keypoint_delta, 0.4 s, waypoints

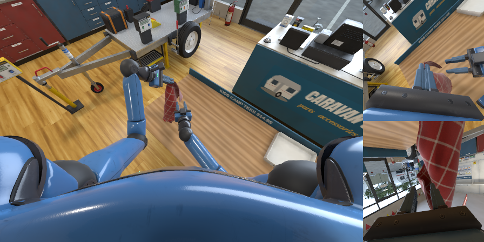R -4 621 448, -12 19 98, -99 -3 -12, 34. L -59 478 499, 67 64 37, 0 50 -87, 2. Base. Head 0 62. Camera 921, 0 88 47, 100 0 0

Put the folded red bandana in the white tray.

R498507533 L500500500499497504499502497 B500500500
